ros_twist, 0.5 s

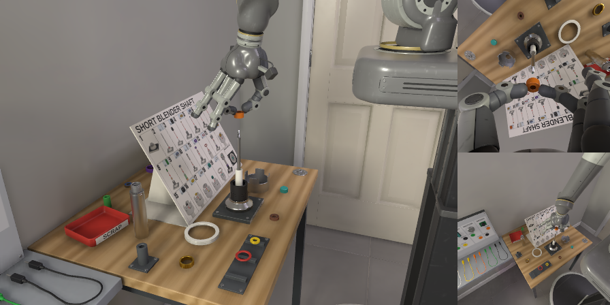R 439 29 1069, 19 -12 -97, 59 81 2, 17, tips 0 -23 158, 30 95 176, 0 18 160, -30 107 171. Base. Camera 142 885 1326, 33 -87 -38, -94 -35 -1

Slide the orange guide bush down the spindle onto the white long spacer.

twist: {linear: {x: 0.002, y: 0.001, z: -0.052}, angular: {x: 0.00, y: 0.00, z: 0.00}}
gripper: {position: 0.003}
thumb: {thumb_x: 0.000, thumb_y: 0.000, thumb_z: 0.000}
index: {index_x: 0.000, index_y: 0.000, index_z: 0.000}
middle: {middle_x: 0.000, middle_y: 0.000, middle_z: 0.000}
ring: {ring_x: 0.000, ring_y: 0.000, ring_z: 0.000}
cmd_vel: {linear: {x: 0.000, y: 0.000}, angular: {z: 0.000}}
